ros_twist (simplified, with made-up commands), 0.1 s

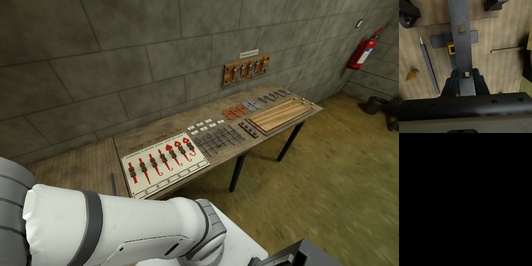R 178 386 133, -3 -6 -100, -32 -95 7, 28. Base. Camera -21 90 774, 48 -53 -70, -74 -67 0

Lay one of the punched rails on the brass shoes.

twist: {linear: {x: -0.227, y: 0.085, z: -0.015}, angular: {x: 0.12, y: -0.05, z: 0.05}}
gripper: {position: 0.000}
cmd_vel: {linear: {x: 0.000, y: 0.000}, angular: {z: 0.00}}
